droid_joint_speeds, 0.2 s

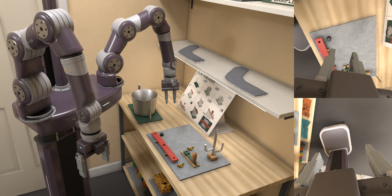R joints -10 6 45 115 0 14 10, 318 -144 259, 0 0 -100, 0 -100 0, 94. L joints 69 29 31 104 17 14 43, 200 512 218, 8 2 -100, 78 62 7, 34. Torso joints 862. Base. Camera 894 -563 882, -56 69 -45, 78 63 1

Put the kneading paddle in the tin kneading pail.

[0.00, 0.00, 0.00, 0.00, 0.00, 0.00, 0.00, 0.00, -0.71, 0.28, -0.39, -0.03, -0.49, 0.11, 1.52, 0.64, 0.000, 0.000, 0.000, 0.00]
